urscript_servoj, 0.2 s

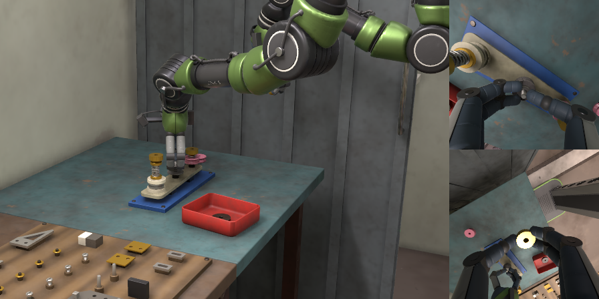R joints -3 -10 125 -13 -87 -157, 408 -219 221, -16 7 -98, -91 38 17, 18, tips 0 -17 143, 12 17 145, -12 18 145. L joints -22 19 60 32 -51 127, 568 -29 56, 0 0 -100, 48 -88 0, 6, tips 0 12 127, 12 -11 130, -12 -12 131. Torso joints 829. Base. Camera -99 1277 560, 37 -88 -30, -92 -39 2
servoj([-0.0477, -0.1783, 2.1791, -0.2187, -1.5198, -2.7347]) # right
rq_move(218) # right
set_thumb([0.000, -0.017, 0.143]) # right
set_index([0.012, 0.017, 0.145]) # right
set_middle([-0.012, 0.018, 0.145]) # right
servoj([-0.3915, 0.3391, 1.0462, 0.5510, -0.8856, 2.2155]) # left
rq_move(242) # left
set_thumb([0.000, 0.012, 0.127]) # left
set_index([0.012, -0.011, 0.130]) # left
set_middle([-0.012, -0.012, 0.131]) # left
set_torso([0.829])
set_base([0.000, 0.000, 0.0000])

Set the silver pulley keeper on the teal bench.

servoj([-0.0477, -0.1776, 2.1790, -0.2187, -1.5206, -2.7349]) # right
rq_move(248) # right
set_thumb([0.000, 0.020, 0.120]) # right
set_index([0.012, -0.015, 0.127]) # right
set_middle([-0.012, -0.018, 0.125]) # right
servoj([-0.3916, 0.3399, 1.0425, 0.5501, -0.8846, 2.2149]) # left
rq_move(255) # left
set_thumb([0.000, 0.008, 0.126]) # left
set_index([0.012, -0.006, 0.128]) # left
set_middle([-0.012, -0.007, 0.129]) # left
set_base([0.000, 0.000, -0.0001])
